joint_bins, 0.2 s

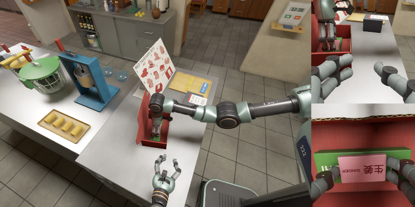R joints 52 -5 45 -3 -97 -94, 661 -186 41, 1 0 -100, -13 99 0, 68, tips 0 -43 145, 12 41 147, -12 42 147. L joints 25 -1 77 71 -94 11, 549 5 117, -1 -95 -31, -100 1 -1, 30, tips 0 25 146, 12 -23 146, -12 -22 147. Torso joints 737. Base. Camera 535 243 796, 19 -62 -76, -96 -28 -1

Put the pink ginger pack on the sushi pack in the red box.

116 130 165 136 112 126 150 128 125 128 128 131 128 128 131 128 128 128 129 128 128 128 61 128 128 128 128 128 128 128 128 128 128 128 128 128
